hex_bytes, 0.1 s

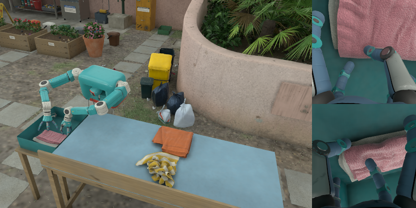R -885 1384 1663, 3 93 -37, 29 -37 -88, 33, tips 0 -35 123, 75 0 122, 0 12 123, -75 0 122. L -726 1383 1612, -24 93 -29, -74 -37 -56, 29, tips 0 9 123, 75 0 122, 0 -33 123, -75 0 122. Base. Camera 2095, 3 54 84, 100 -5 0

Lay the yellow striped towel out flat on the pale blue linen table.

81A7F47E7800800800BD48008008008008008008008008008008008007F27F07DF80E814802C65800800800800800800800800800800800800800800800
